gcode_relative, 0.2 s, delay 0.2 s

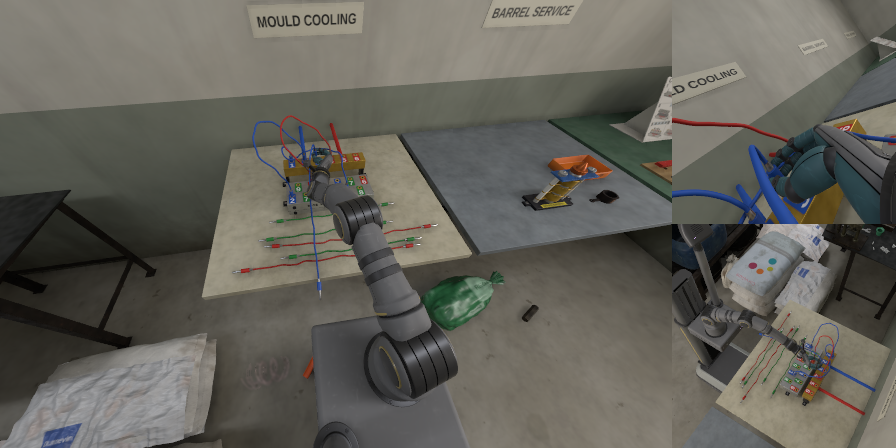R 778 108 165, 90 42 -8, 43 -90 8, 8, tips 11 26 104, 20 46 105, 4 46 105. Base. Head -9 52. Camera 13 146 675, 62 -9 -78, -15 -99 0

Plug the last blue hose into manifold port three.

G91 G1 X0.1 Y-0.3 Z-0.7 A0.0 B0.0 C0.0 S0.0
